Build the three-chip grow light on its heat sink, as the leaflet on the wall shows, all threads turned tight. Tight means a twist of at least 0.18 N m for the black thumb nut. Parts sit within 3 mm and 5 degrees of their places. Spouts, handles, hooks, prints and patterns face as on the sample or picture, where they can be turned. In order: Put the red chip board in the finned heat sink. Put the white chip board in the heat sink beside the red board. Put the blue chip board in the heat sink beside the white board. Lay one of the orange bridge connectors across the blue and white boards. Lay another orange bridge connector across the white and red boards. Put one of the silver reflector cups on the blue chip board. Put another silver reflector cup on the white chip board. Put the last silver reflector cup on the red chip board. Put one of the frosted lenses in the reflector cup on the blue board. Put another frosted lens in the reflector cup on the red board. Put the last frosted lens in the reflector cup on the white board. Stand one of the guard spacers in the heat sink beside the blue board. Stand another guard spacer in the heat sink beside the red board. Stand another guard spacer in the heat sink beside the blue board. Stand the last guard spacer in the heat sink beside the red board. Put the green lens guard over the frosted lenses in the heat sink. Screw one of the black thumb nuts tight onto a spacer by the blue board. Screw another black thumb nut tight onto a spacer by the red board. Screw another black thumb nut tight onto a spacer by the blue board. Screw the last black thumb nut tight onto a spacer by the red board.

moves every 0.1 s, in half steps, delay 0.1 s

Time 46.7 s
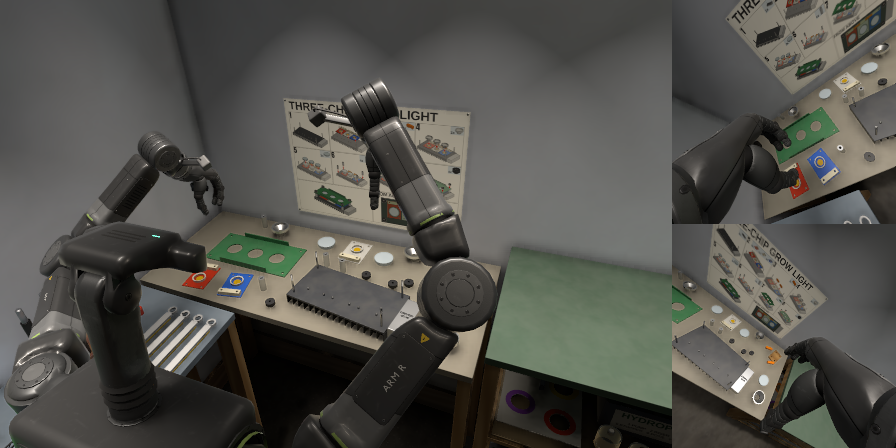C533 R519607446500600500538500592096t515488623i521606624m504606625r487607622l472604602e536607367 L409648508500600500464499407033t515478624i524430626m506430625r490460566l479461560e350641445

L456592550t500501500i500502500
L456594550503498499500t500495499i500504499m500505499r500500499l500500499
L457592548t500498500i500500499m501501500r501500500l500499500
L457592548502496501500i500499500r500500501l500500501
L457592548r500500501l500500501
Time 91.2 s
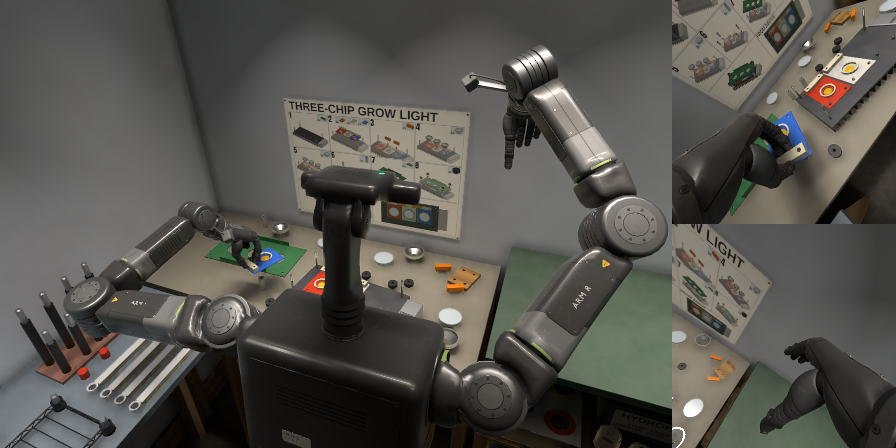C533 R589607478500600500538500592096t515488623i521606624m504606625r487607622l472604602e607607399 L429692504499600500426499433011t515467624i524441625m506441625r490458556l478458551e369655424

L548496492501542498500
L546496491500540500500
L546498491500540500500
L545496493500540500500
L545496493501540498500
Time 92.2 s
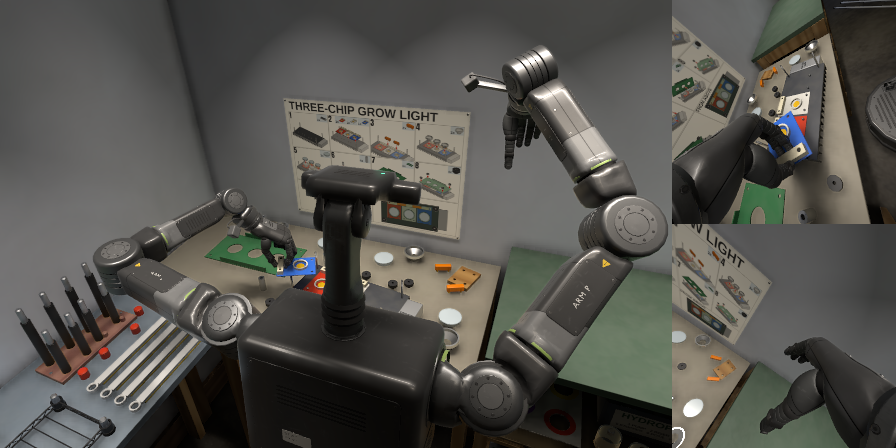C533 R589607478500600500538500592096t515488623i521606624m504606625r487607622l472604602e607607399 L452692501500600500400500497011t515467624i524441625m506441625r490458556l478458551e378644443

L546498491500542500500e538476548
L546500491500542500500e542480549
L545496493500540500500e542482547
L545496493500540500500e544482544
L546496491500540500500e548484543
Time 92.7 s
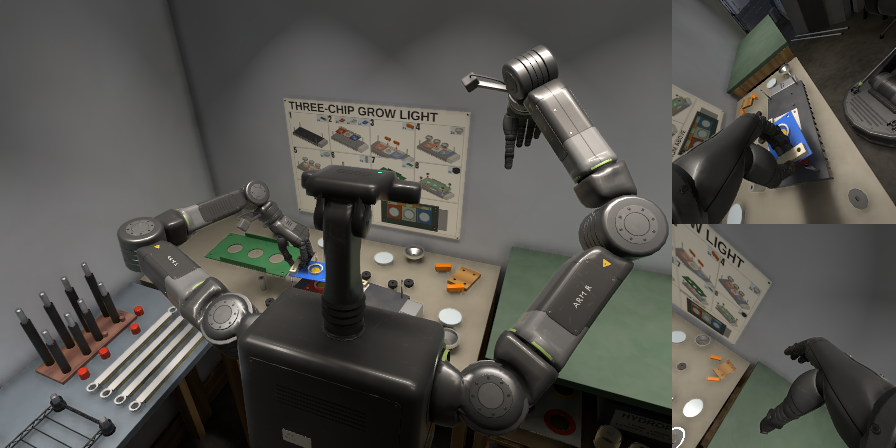C533 R589608478500600500538500592096t515488623i521606624m504606625r487607622l472604602e607607398 L463692500500600500405500532011t515467624i524441625m506441625r490458556l478458551e387639454

L546496491500540500500e551484542
L545496493500540500500
L546498491500542500500
L546498491500540500500
L546496491501540498500
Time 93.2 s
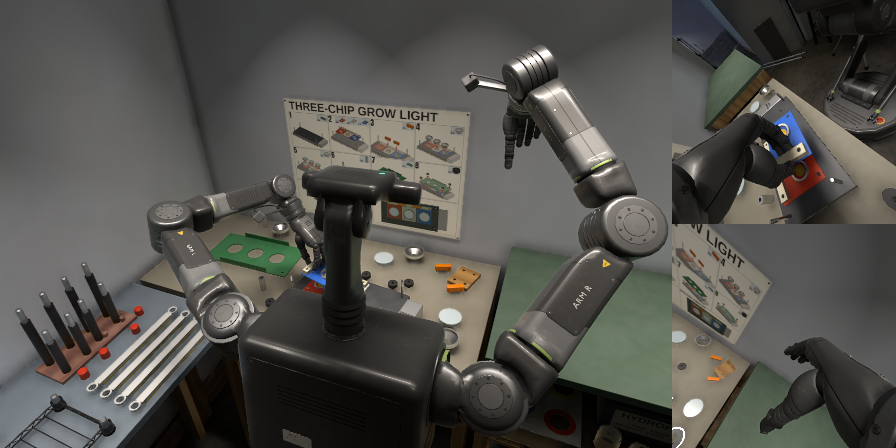C533 R589607478500600500538500592096t515488623i521606624m504606625r487607622l472604602e607607399 L474692498500600500423500563011t515467624i524441625m506441625r490458556l478458551e400635465

L543496492501540498500
L543496492500540500500e563492532
L546498491500540500500e569492532
L546498491502542501500e569492527
L544498490502542501500
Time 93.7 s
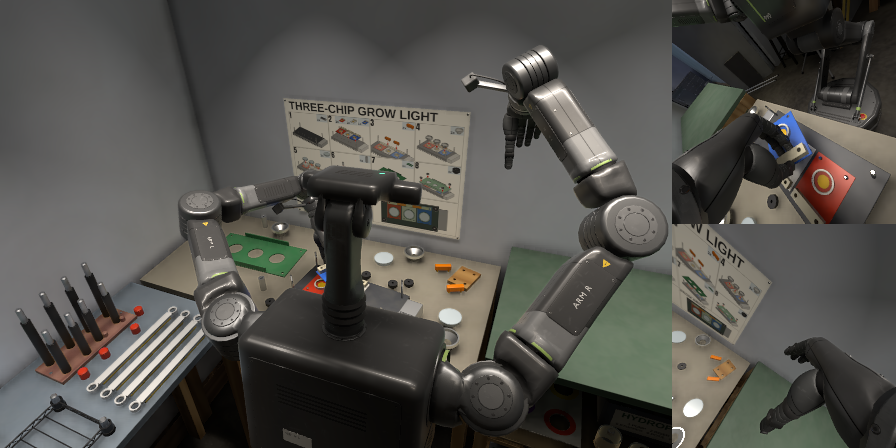C533 R589607478500600500538500592096t515488623i521606624m504606625r487607622l472604602e607607399 L485692497500600499449501586011t515467624i524441625m506441625r490458556l478458551e415634473

L543496492500540500500
L545496493500540500500
L545498493500540500500
L546498491500540500500e576500515
L543498492500540500500e575498510
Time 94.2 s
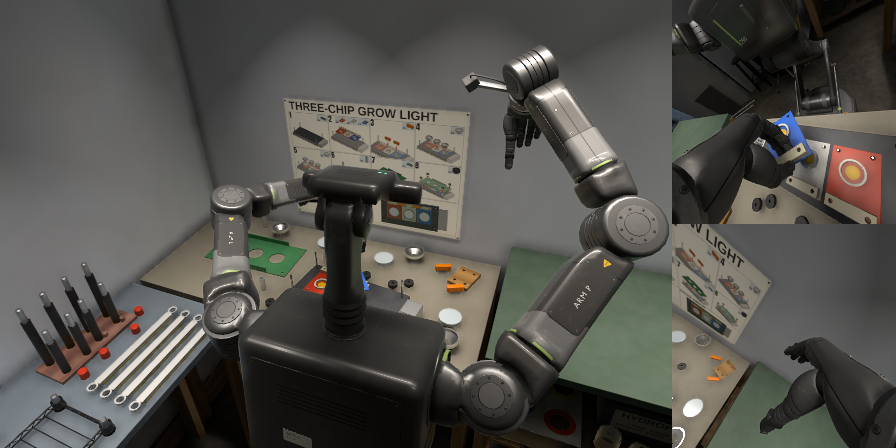C533 R589607478500600500538500592096t515488623i521606624m504606625r487607622l472604602e607607398 L496692496500600500482500598011t515467624i524441625m506441625r490458556l478458551e432634478

L543498492502542501500e574498506
L543496492500540500500e573502503
L544498490500540500500e576506502
L543498492500540500500e573504497
L545496493502542501500
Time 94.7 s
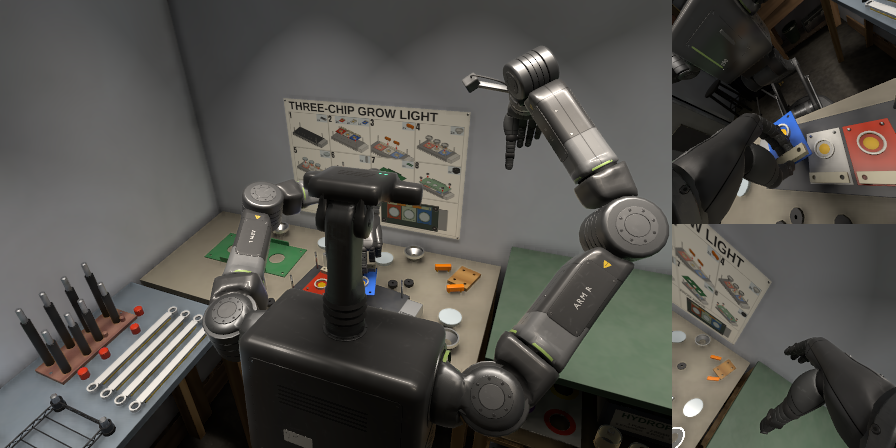C533 R589608478500600500538500592096t515488623i521606624m504606625r487607622l472604602e607607399 L508692494500600499517501598011t515467624i524441625m506441625r490458556l478458551e449634480

L544500490500542500500
L544510490500540500500
L539526493500536500500
L527552495500526500500
L514572497501514498500e529538498
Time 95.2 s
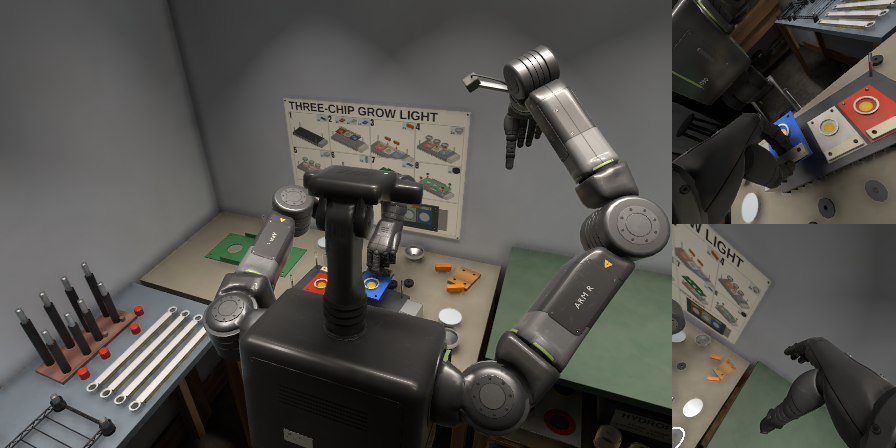C533 R589607477500600500538500592096t515488623i521606624m504606625r487607622l472604602e607607398 L518695493500600500549501587011t515467624i524441625m506441625r490458556l478458551e467637478

L503564499e515532501
L498538499e508518501
L496516499502500501500
L497506497
L499502497500500500500
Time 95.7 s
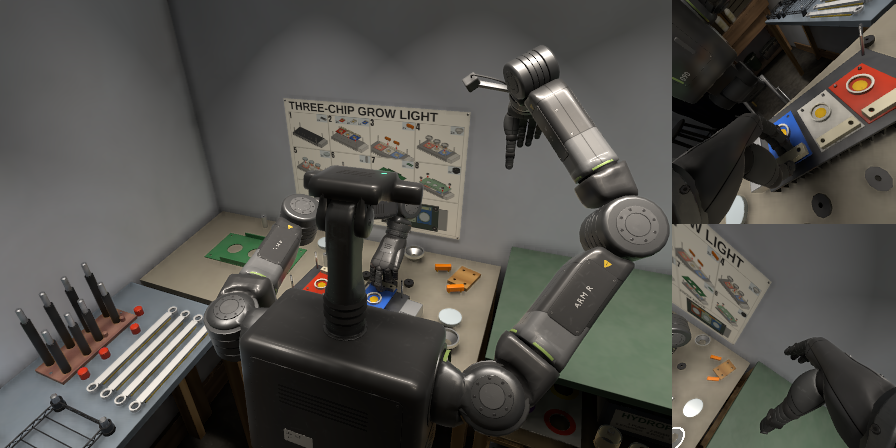C533 R589607477500600500538500592096t515488623i521606624m504606625r487607622l472604602e607607398 L519707493500600500553500585011t515467624i524441625m506441625r490458556l478458551e470643477

L498500499
L498500499
hold
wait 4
L494498498
hold
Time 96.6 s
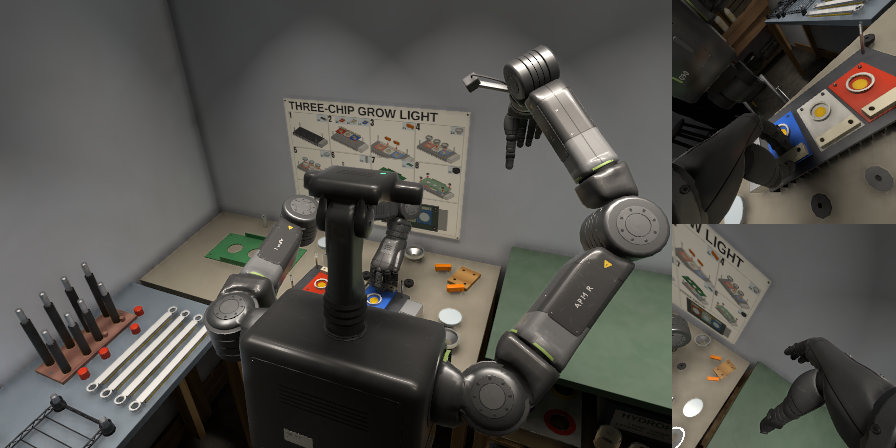C533 R589607477500600500538500592096t515488623i521606624m504606625r487607622l472604602e607607398 L520708493500600500552500585011t515467624i524441625m506441625r490458556l478458551e470643478

hold
hold
L496500501495500502500
L493506502492500504500
L495510502
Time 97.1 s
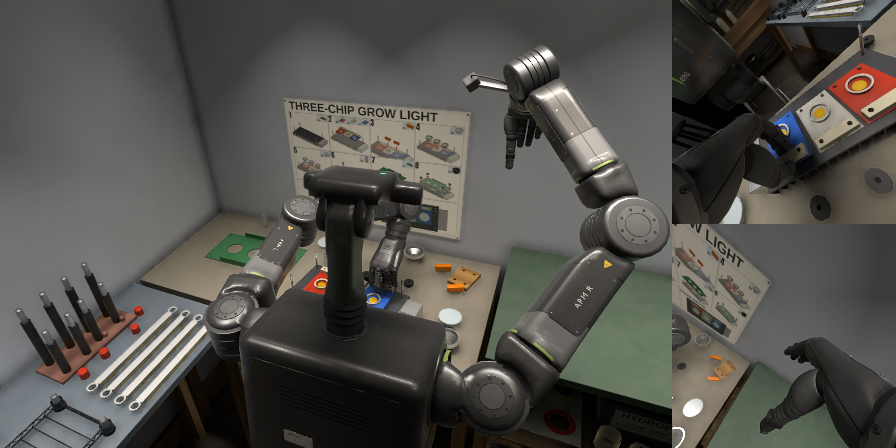C533 R589607477500600500538500592096t515488623i521606624m504606625r487607622l472604602e607607398 L519708493499600498552502585011t515467624i524441625m506441625r490458556l478458551e470644478

L496512501497500501500
L496512499
L496512499
L499508497
hold
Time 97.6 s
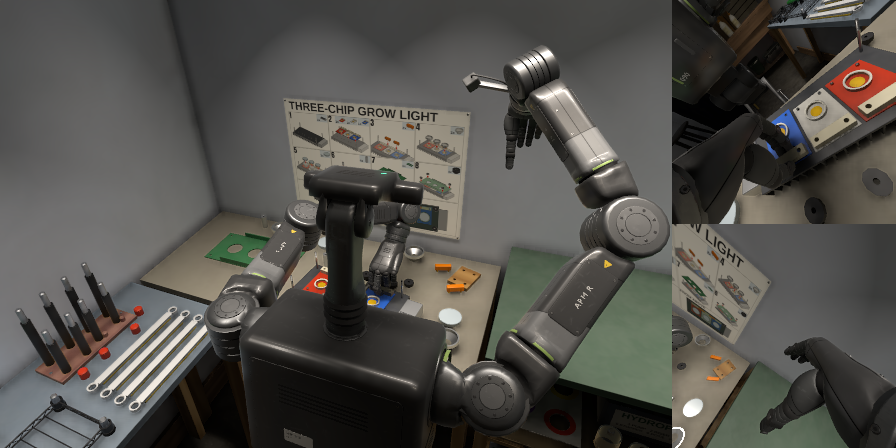C533 R589607477500600500538500592096t515488623i521606624m504606625r487607622l472604602e607607398 L518711493498600496552505585011t515467624i523441625m506441625r490458556l478458551e472647477

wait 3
L498500499
L501500498
L500500500
L500500500
hold
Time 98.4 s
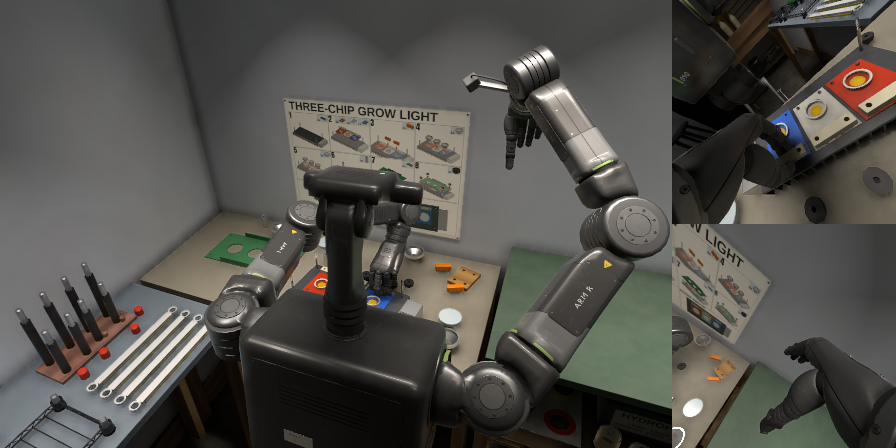C533 R589608477500600500538500592096t515488623i521606624m504606625r487607622l472604602e607607398 L519711493498600496552505585011t515467624i524441625m506441625r490458556l478458551e473647477

L496498499
L497498497
hold
L501498498
hold
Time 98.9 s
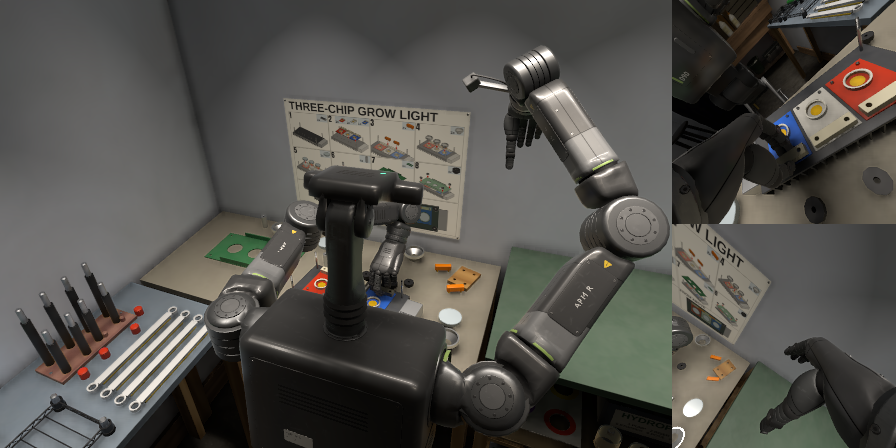C533 R589607477500600500538500592096t515488623i521606624m504606625r487607622l472604602e607607398 L519711493498600496552504585011t515467624i524441625m506441625r490458556l478458551e472647477

L499500497
hold
L496500499
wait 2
L498500499
Ri501500500r500492501l500499501
Ri502500500m501500500r500462496l502480507
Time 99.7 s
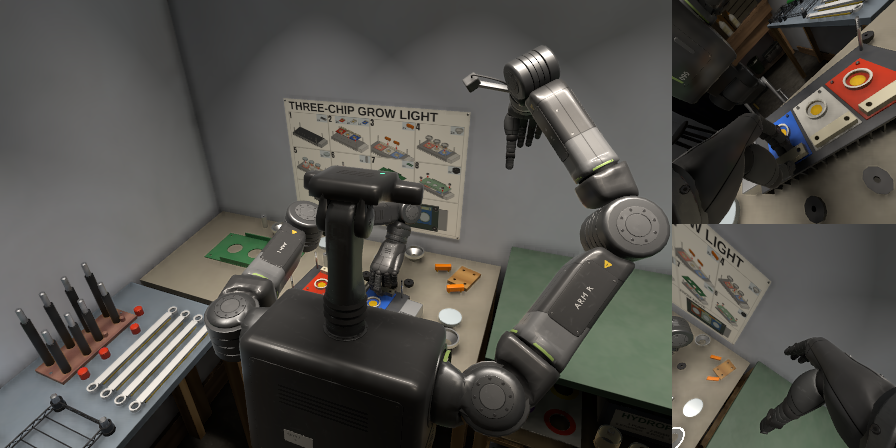C533 R589607477500600500538500592096t515488623i521606624m504606625r487606622l472604602e607607398 L519711493498600496552504585011t515467624i524441625m506441625r490458556l478458551e472647477

Rm502500500r502437471l505448498
Ri502500500m502500500r502447450l507438471
Rr502474451l505459452
Rr501495473l502486462
Rl500500482
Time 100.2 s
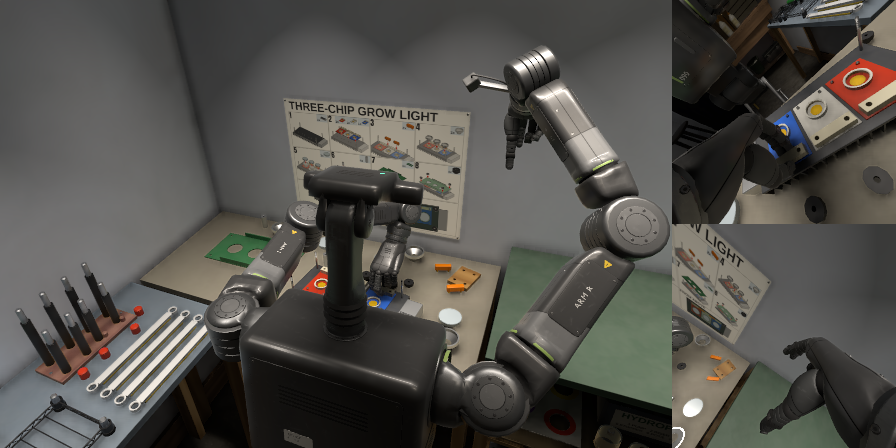C533 R589607477500600500538500592096t515488623i524605624m506606625r489540571l479538570e607607398 L519711493498600496552504585011t515467624i524441625m506441625r490458556l478458551e473647477

hold
R496506501t500505501i500492501m500494500r500501498 Lt501489497i499506498m500505498
R492522504500498500500t500511501i500486501m500489500 Lt499500500i500501500m500501500
R488546509500494500500t500511501i500486500m500488500 Lt500501500i500499500m500499500
R484570513500490500500t500512500i500489500m500488500 L498498499t500501500i500498500m500498500
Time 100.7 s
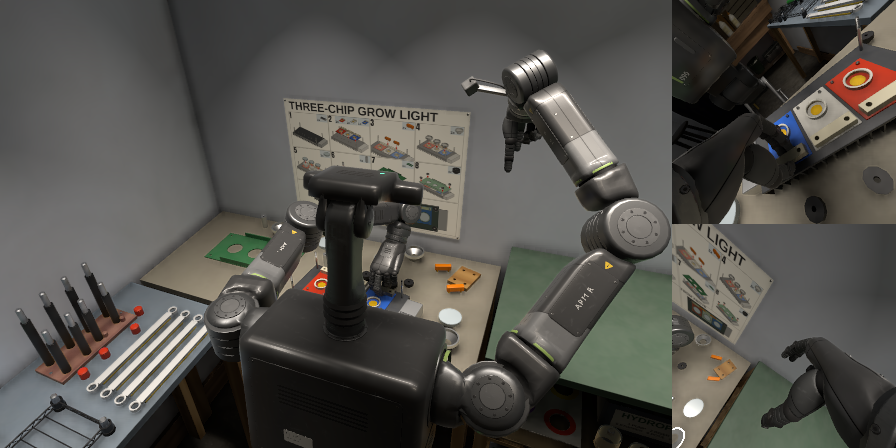C533 R589610478500600500537500593086t515496624i524594626m506598625r490540566l478538560e607608399 L519711493498600496552504585013t514469624i524440625m506440625r490458556l478458551e473647477

R482586519500488500500t500512500i500488500m500488500 Lt500502500i500498500m500498500
R482592521500490500500t500513500i500487500m500488500 L498496499t500502500i500497500m500497500
R480594518500490500500t500513500i500488500m500488500 L496486499t500507500i500493500m500493500r500500503l500501503
R479594518500488500500t500511500i500488500m500488500 L494470500500496500500t501505500r500501504
R479592518502488501500t500510500i500495500m500488500 L487462506500486500500r501503504l501502506e489478502
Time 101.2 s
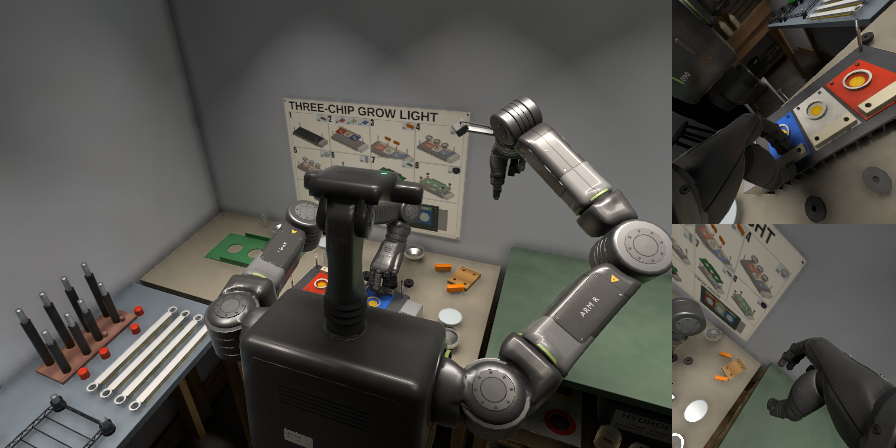C533 R585633483500600500529500596049t515514624i524575625m506580625r490541566l478538560e613619399 L519710493498600496552504585024t514473624i524434625m506434625r490458558l478459552e472647477

R480592518502488501500t500509500i500495500m500493500 L480466514500472500500r500501505l501501503
R480592518500490500500t500504500i500497500m500495500 L473474522502462501500
R480592520500490500500t500503500m500497500 L468484523500458500500r500500504l500500502
R480592520500488500500t500500499m500499500 L468486523501458498500r500500502
R480592518500488500500t500508498i499496499m500496498r500500499l501501498 L468488523501458498500r500500502
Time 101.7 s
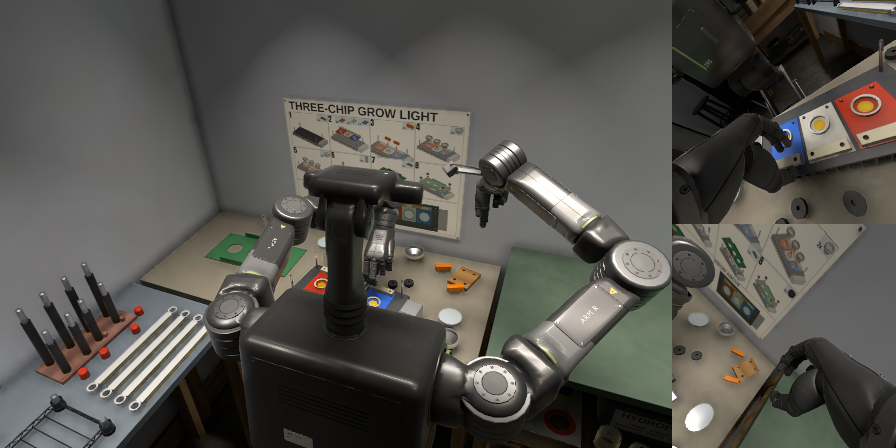C533 R580656488500600500519500598030t515523624i524568625m506569625r490541566l478538560e617631401 L513704498499600496527504596028t515475624i524432625m506432625r490460564l478461557e465643479

R481592517500488500500t500501500i500499500m500499500r500499500l501501499 L470486523500458500500r500500502l500500502
R480592518502490501500t500504500i500498500m500498500 L470488523500460500500e460492505
R480594518502488501500t501510498i499494499m500494499r500500498l500500498 L470488523500458500500
R482594519502488501500t500499500i500501500m500501500r500500501l500500501 L468488523502458501500l501500501
R482590519500488500500t500496501r500500501 L468486523500458500500
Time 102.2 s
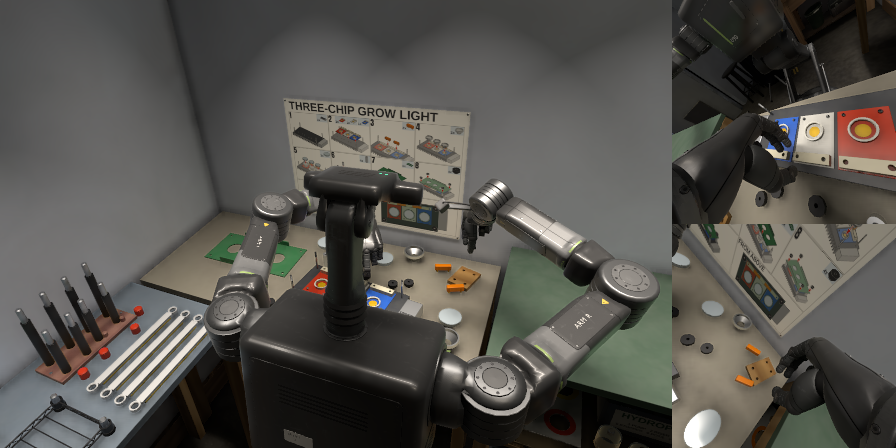C533 R576680493500600500509500600017t516532623i523563625m506564624r490540565l479539558e617644403 L506701504500600496491504600029t515475624i524432625m506432625r490460566l478461559e453642481

R482592519500490500500 L468486523500458500500
R480590518500490500500 L470488523500458500500
R483590517503490499500 L471488521502460501500e456494497
R487572512503492499500 L471486521502458501500e453488494
R494548504 L471486521502458501500e455492494
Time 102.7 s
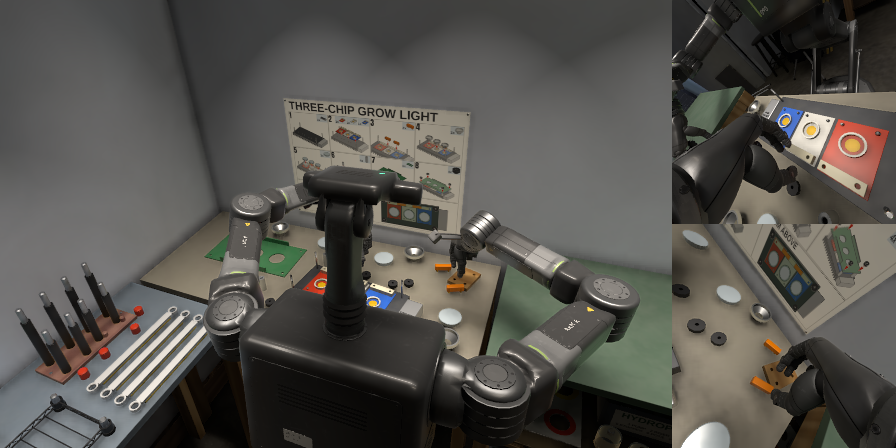C533 R571703498500600500500500600027t515526624i524567625m506568625r490540566l479539560e615655406 L499698510501600497457503590029t515475624i524432625m506432625r490460566l479461560e441641481

R498524499 L471488521500458500500e456496492
R498512499 L471488521501460498500e456496492
R501506498 L470488523500458500500e457496491
R501502498 L470488523502458501500e455494488
L473486522502458501500e459494489
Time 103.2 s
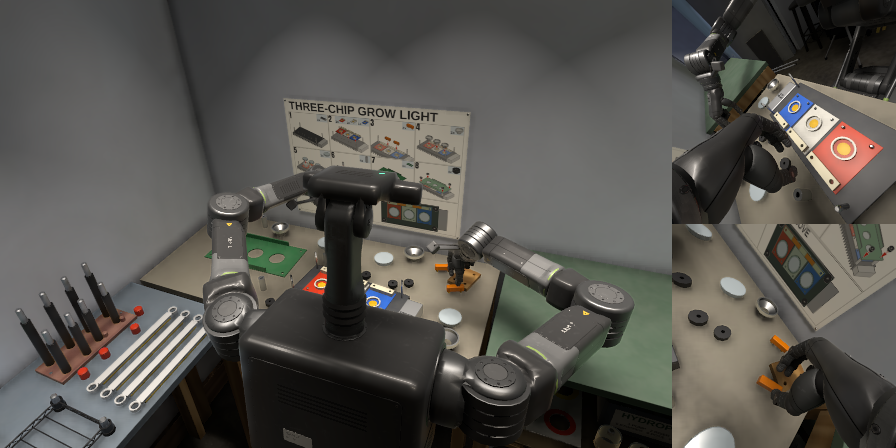C533 R571709499500600501499499600027t515526624i524567625m506568625r490540566l479539560e614659407 L492696516502600498427503568029t515475624i524432625m506432625r490460566l479461560e429639478

R501498498 L473486522502460501500e461490486
L471488521500458500500
L471488521500458500500
L471486521500458500500
L473486522500458500500
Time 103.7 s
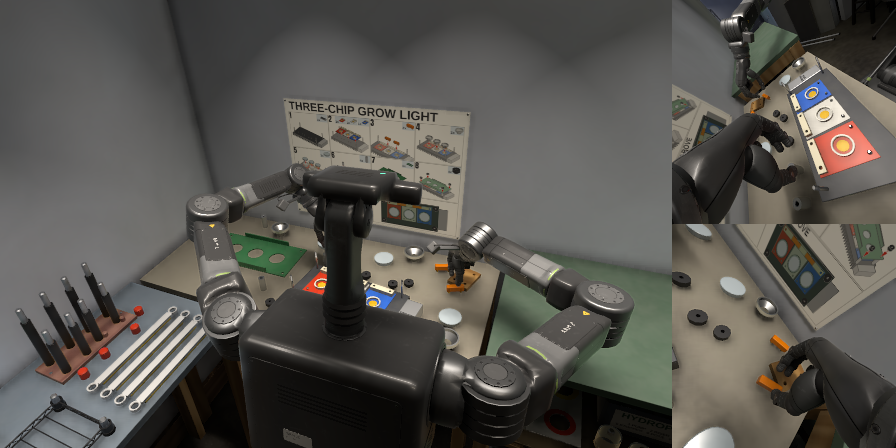C533 R571709499500600501499499600027t515526624i524567625m506568625r490540566l479539560e614659407 L484693522502600499408502538029t515475624i524432625m506432625r490460566l479461560e418637475

L473486522502458501500
L473488522502458501500e468488482
L471488521500460500500e474484484
L473486522500460500500e476488485
L473488522499458502500e476494485
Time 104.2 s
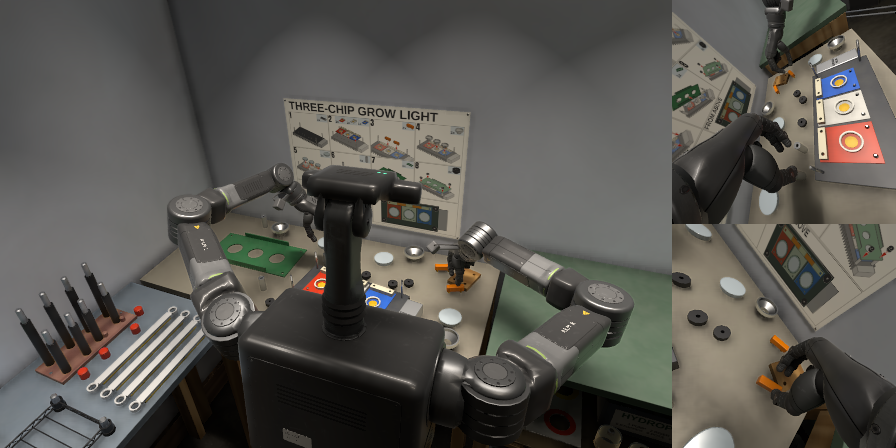C533 R571709499500600501499499600027t515526624i524567625m506568625r490540566l479539560e614659407 L477691529502600500400502503029t515475624i524432625m506432625r490460566l479461560e409635470

L472486524502458501500e476490485
L473486522502458501500
L471486521500458500500
L473486520499458502500
L473486522499460502500
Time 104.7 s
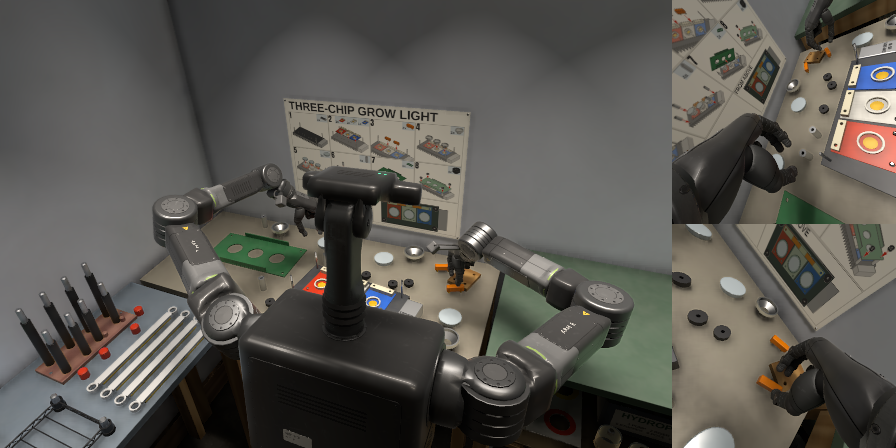C533 R571709499500600501499499600027t515526624i524567625m506568625r490540566l479539560e614659407 L470688535502600500406502467029t515475624i524432625m506432625r490460566l479461560e403632466

L473486522500460500500e486498491
L473486522500458500500e488498491
L473488522502458501500e489502494
L473488520501458503500e492496493
L473486522499458502500
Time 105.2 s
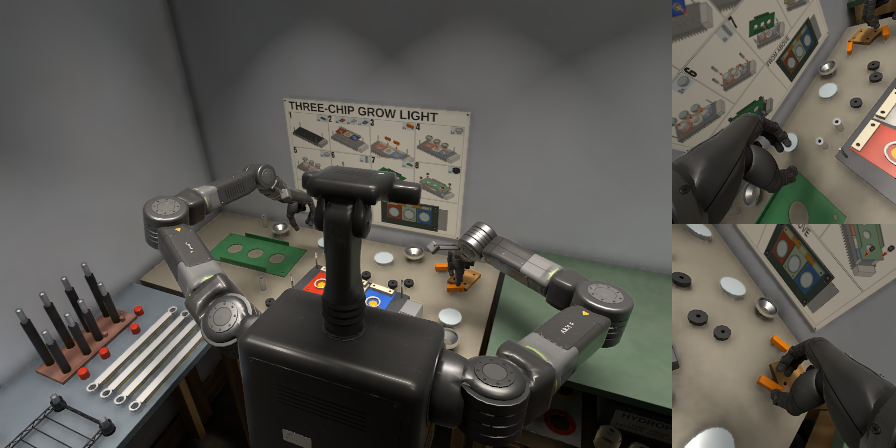C533 R571709499500600501499499600027t515526624i524567625m506568625r490540566l479539560e614659407 L463686541501600500423501436029t515475624i524432625m506432625r490460566l479461560e399631463

L473484522500458500500e497496497
L473488522500458500500
L473488522500458500500
L478494520500464500500
L483510511499474502500e502510505
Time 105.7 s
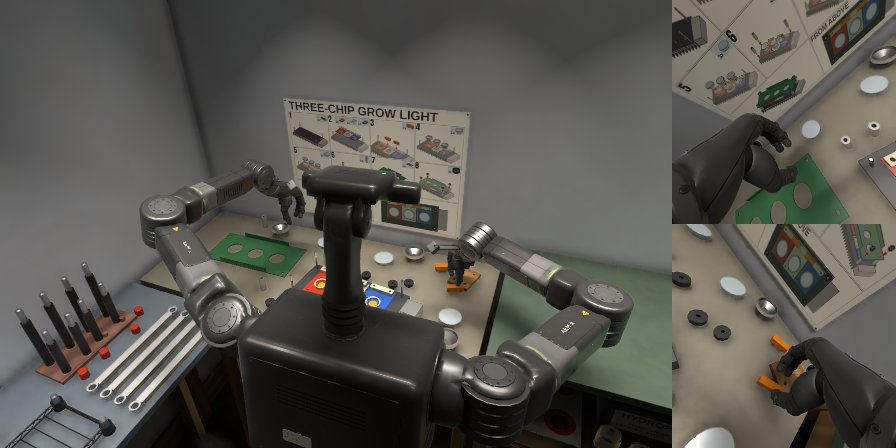C533 R571709499500600501499499600027t515526624i524567625m506568625r490540566l479539560e614659407 L456683547501600500451500413029t515475624i524432625m506432625r490460566l479461560e398630462

L492516505499484502500e501518504
L496510501
hold
hold
hold
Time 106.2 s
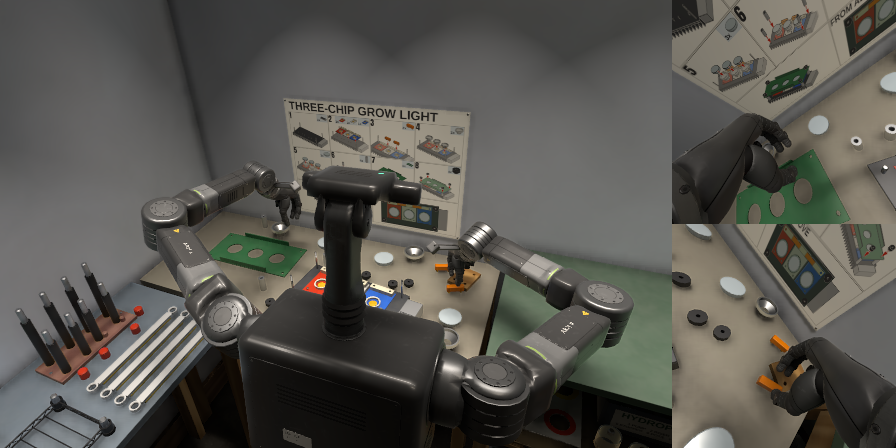C533 R571709499500600501499499600027t515526624i524567625m506568625r490540566l479539560e614659407 L454686549500600500460500408029t515475624i524432625m506432625r490460566l479461560e398632463

L501498496
hold
L503498497
R499496496 L505498498
hold
hold
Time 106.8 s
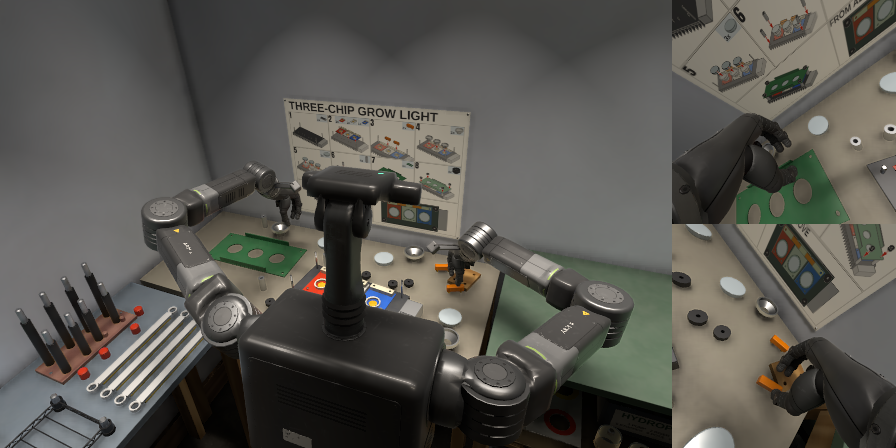C533 R571709499500600501499499600027t515526624i524567625m506568625r490540566l479539560e614659407 L454686549500600500460500409029t515475624i524432625m506432625r490460566l479461560e398632463

hold
R501508496
R501516496
R501526496499500502500
R501530496t500503500i500498500m500498500
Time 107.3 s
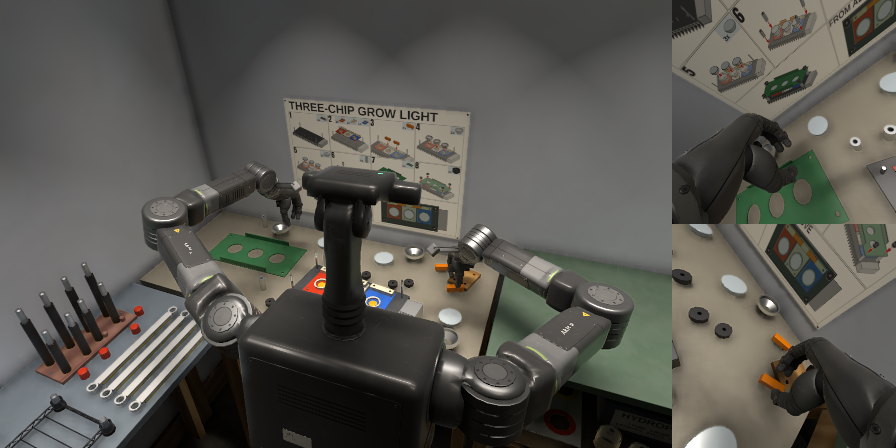C533 R571711499500600501499499600027t515526624i524567625m506568625r490540566l479539560e614660407 L454686549500600500460500409029t515475624i524432625m506432625r490460566l479461560e398632463

R501530496t500505500i500496500m500496500
R501522496t500505500i500496500m500496500
Rt500505500i500495500m500496500
R501502498t500504500i500495500m500496500
R501498498500500500500t500504500i500495500m500496500
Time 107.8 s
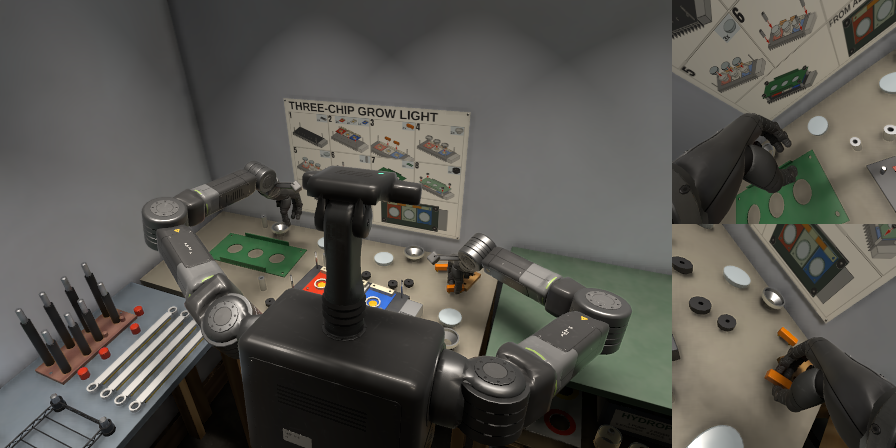C533 R571717498500600500499500600016t515532624i524562625m506563625r490540566l479539560e614663406 L454686549500600500460500409029t515475624i524432625m506432625r490460566l479461560e398632463

Rt500504500i500495500m500496500
Rt500499500i500499500m500495500
Rt500506498i499497499m500498499r500500499l500500499
Rt501518494i498493497m500494497r500500497l500500497
R499490497t503528489i498488495m500491495
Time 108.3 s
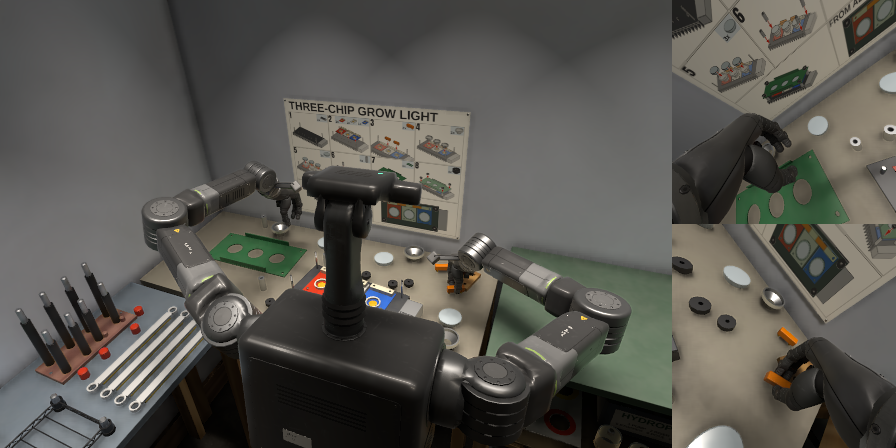C533 R571717498500600500499500600012t515533624i523559625m506559625r490540566l479539559e614663406 L454686549500600500460500409029t515475624i524432625m506432625r490460566l479461560e398632463

R496474499t503528488i498487495m499489494r500500497l501500497
R475458499500506500500i498485495m499487494r500500497l501501498
R439454497500516500500r500500497l501501498
R407456498500524500500t503526489i497485494r500500497l500500498
R392462499500528500500r500500497l500500498
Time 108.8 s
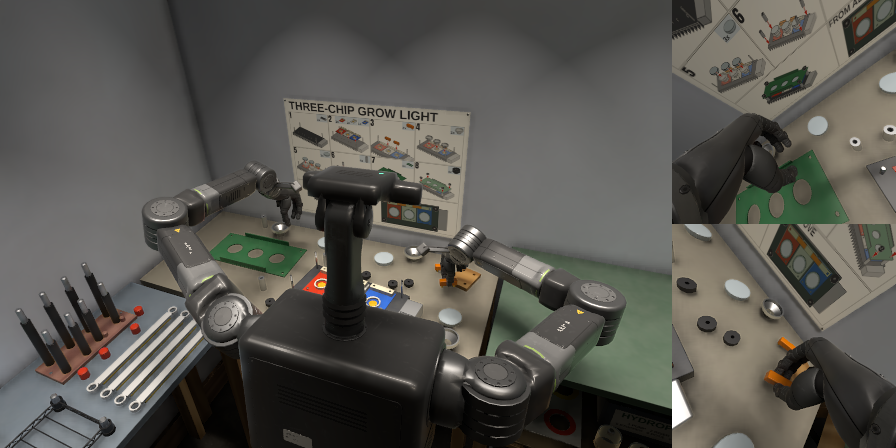C533 R563710498499600500506500600009t515535624i524559626m506560625r490540561l479540555e612660409 L455686549500600500460500409029t515475624i524432625m506432625r490460566l479461560e398632463

R386464499500530500500
R386466497500530500500r500501498l500501498
R386466497500530500500
R388466497500530500500 L501496496
R386466499500530500500r500501499l500501498
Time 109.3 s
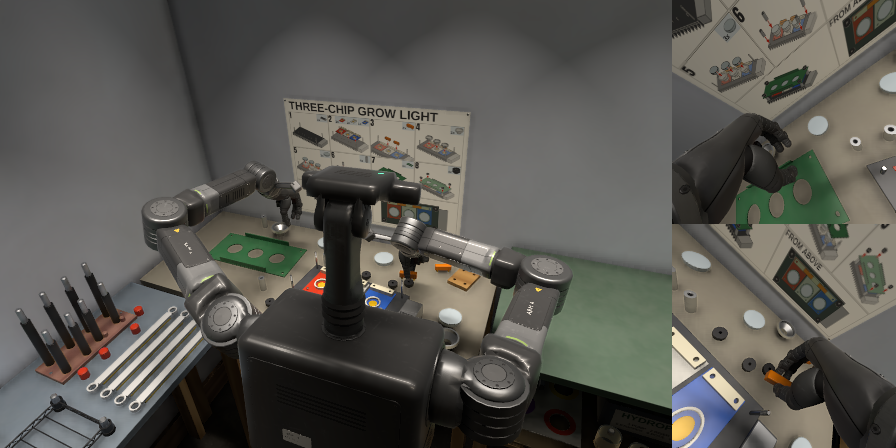C533 R535702498499600500531500595009t515535624i523559626m506559625r490540558l478541552e594656425 L454686549500600500460500409029t515475624i524432625m506432625r490460566l479461560e398632463

R386466499500530500500
R397482496500526500500e389464541
R420510496500520500500r499501499e409476527
R454528498501514498500
R480530497500506500500
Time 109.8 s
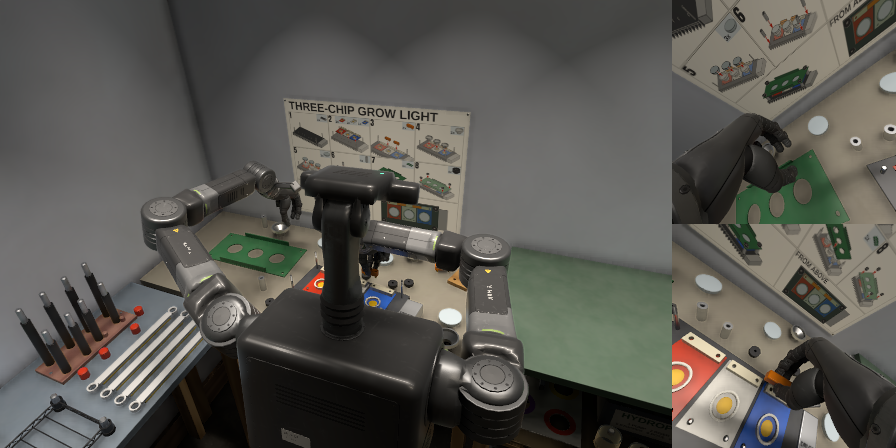C533 R510699498500600500551500586009t515535624i523559626m506559625r490542557l478542551e569649436 L454686549500600500460500409029t515475624i524432625m506432625r490460566l479461560e399631463

R497522497r500501499
R503512497
R501504498
R501500498
R501500498
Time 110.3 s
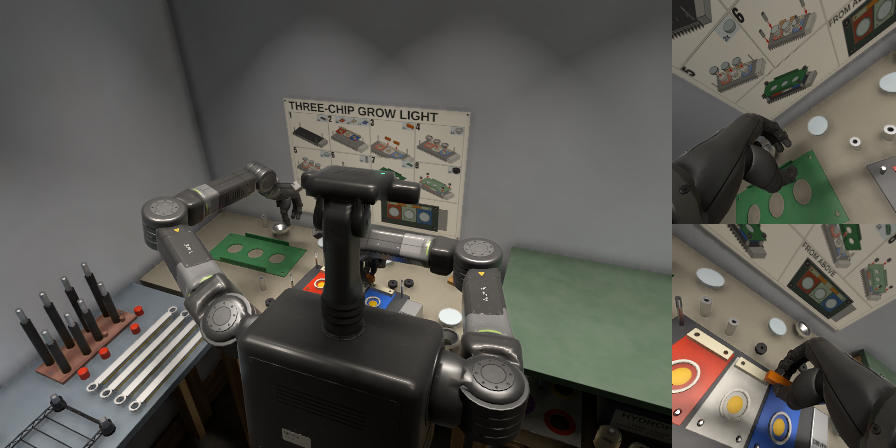C533 R509704498500600500552500585009t515535624i523559626m506559625r490543556l478542550e565652437 L454686549500600500460500409029t515475624i524432625m506432625r490460566l479461560e399631463

hold
hold
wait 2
R499502497500502500500
R499506497502504501500
R499510496
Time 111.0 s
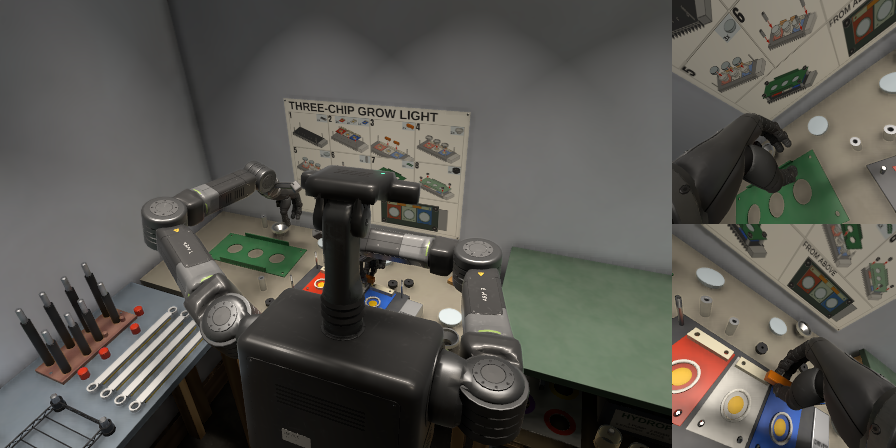C533 R509704498500600500553500585009t515535624i523559626m506559625r490543556l478542550e565652437 L454686549500600500460500409029t515475624i524432625m506432625r490460566l479461560e399631463

R499508496
R501506498
R501510498
R501514498
R501518496
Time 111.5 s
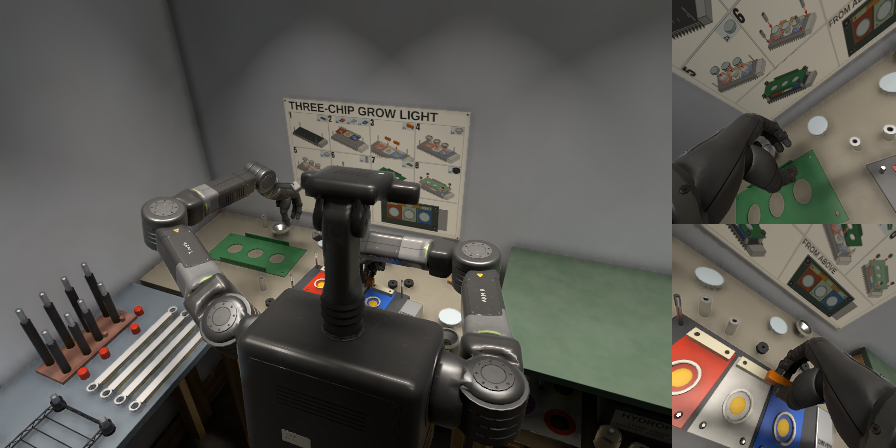C533 R509706498499600501554499584009t515535624i523558625m506559625r490543556l478542550e565653437 L454686548500600500460500409029t515475624i524432625m506432625r490460566l479461560e399631463

R501520496
R501522496
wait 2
R501516496
R501510496
R501504496
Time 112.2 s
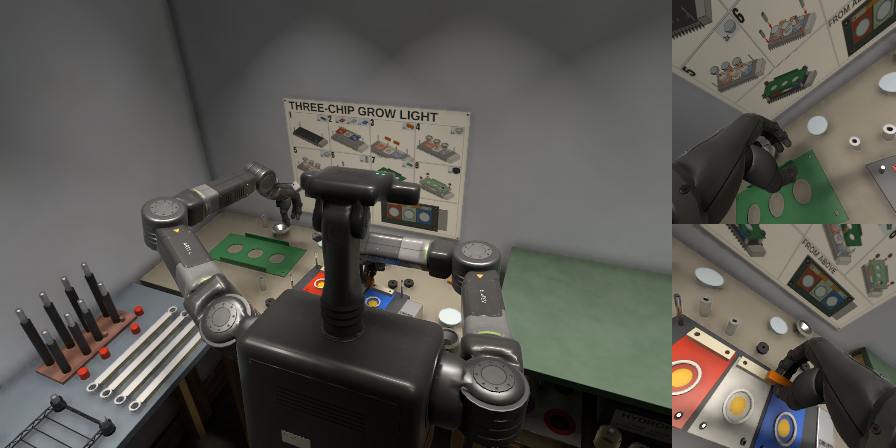C533 R508706498499600502554499584009t515535624i523558625m506559624r490543556l478542550e565653437 L454686548500600500460500409029t515475624i524432625m506432625r490460566l479461560e399632463

R501498496
R501494496
R501490496
hold
R499494496
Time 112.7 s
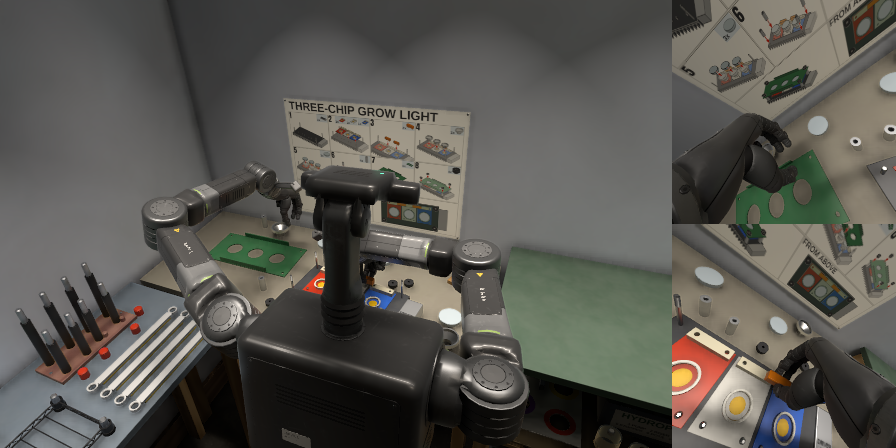C533 R509705498499600500554500584009t515535624i523558625m506559625r490543556l478542550e565653437 L454686549500600500460500409029t515475624i524432625m506432625r490460566l479461560e399632463

hold
hold
hold
R503504499
R503508499502498501500
R503508499
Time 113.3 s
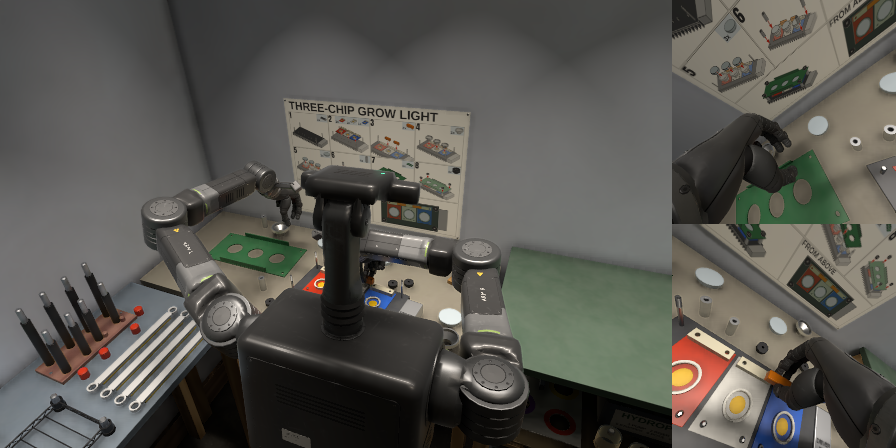C533 R508705498499600501553500584009t515535624i523558625m506559625r490543556l478542550e565652437 L454686549500600500460500409029t515475624i524432625m506432625r490460566l479461560e399631463

R501508496500498500500
R501512496
R501514496
R501518496
R501522496
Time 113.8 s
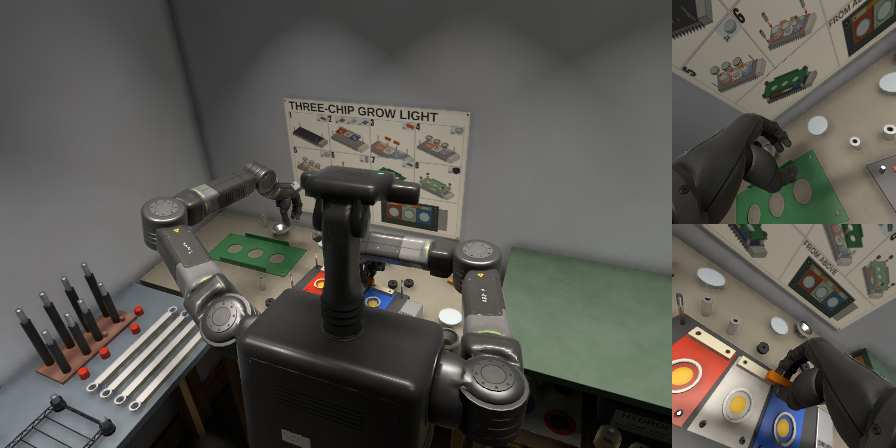C533 R508706498499600502552499585009t515535624i523558625m506559625r490543556l478542550e565653437 L454686548500600500460500409029t515475624i524432625m506432625r490460566l479461560e399631463

R501524496
R503526497
hold
R503526497
hold
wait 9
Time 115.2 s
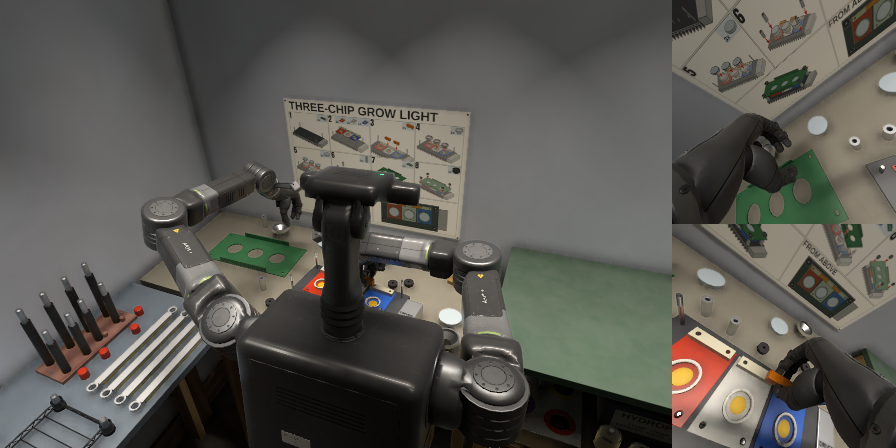C533 R508706498499600502552499585009t515535624i523558625m506558624r490543556l478542550e565653437 L454686548500600500460500409029t515475624i524432625m506432625r490460566l479461560e399632463

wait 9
R501520496
R501514496
R501508496
R501500496
R501494496
R501490496
hold
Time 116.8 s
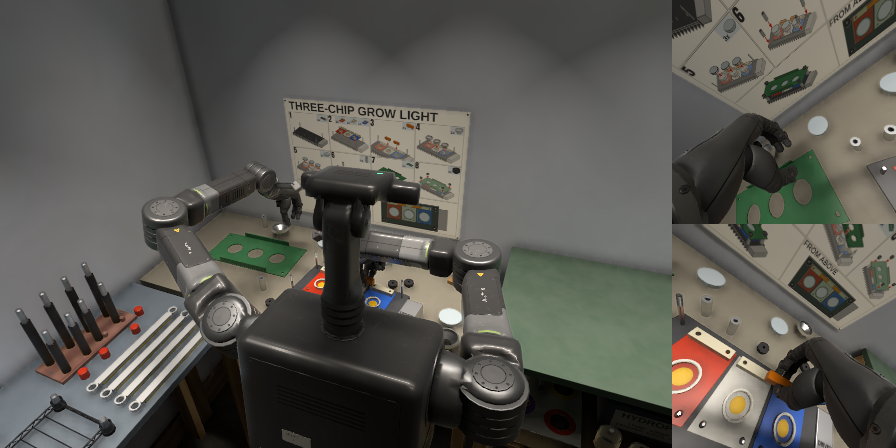C533 R508705498499600501552500585009t515535624i523558625m506559625r490543556l478542550e565652437 L454686549500600500460500409029t515475624i524432625m506432625r490460566l479461560e399632463

R501496496
hold
hold
hold
R503502499502500501500
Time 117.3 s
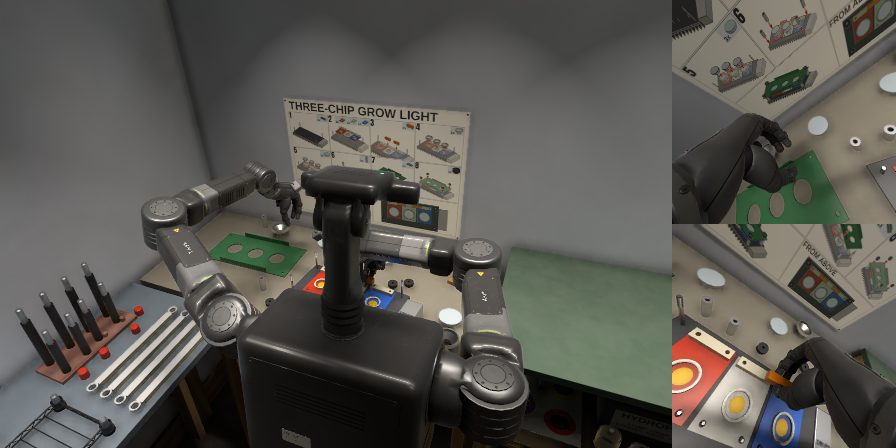C533 R508705498499600501552500585009t515535624i523558625m506559625r490543556l478542550e565652437 L454686549500600500460500409029t515475624i524432625m506432625r490460566l479461560e399631463

R503506499
R503508497
R503508497
R503510497
R503514499
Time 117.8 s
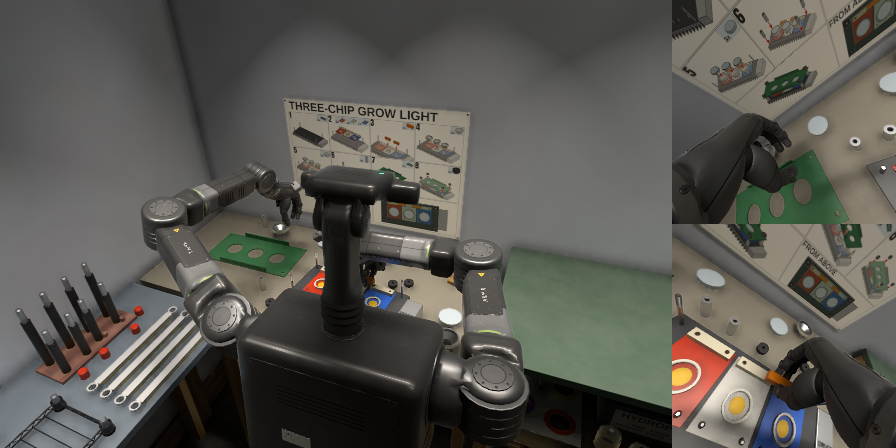C533 R509706498499600502552499585009t515535624i523558625m506559625r490543556l478542550e566653437 L454686548500600500460500409029t515475624i524432625m506432625r490460566l479461560e399631463

R501518498
R501522496
R501524496
R503526497
R503526497498500499500
hold
